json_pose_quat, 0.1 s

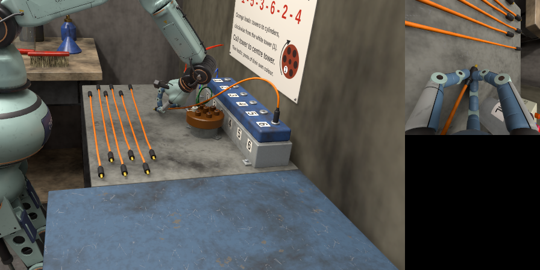R 483 99 25, -39 57 -72, 51 79 35, 8, tips 0 -14 145, 7 3 142, -11 10 145. Base. Camera 192 -1217 552, 30 86 -42, 95 -29 8
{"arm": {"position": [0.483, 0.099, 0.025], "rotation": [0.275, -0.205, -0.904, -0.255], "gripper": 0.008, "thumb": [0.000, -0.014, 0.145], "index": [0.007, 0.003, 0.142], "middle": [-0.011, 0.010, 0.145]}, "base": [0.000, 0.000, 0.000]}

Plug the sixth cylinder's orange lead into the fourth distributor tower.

{"arm": {"position": [0.483, 0.099, 0.026], "gripper": 0.000, "thumb": [0.000, -0.007, 0.142], "index": [0.005, 0.003, 0.142], "middle": [-0.005, 0.000, 0.141]}}
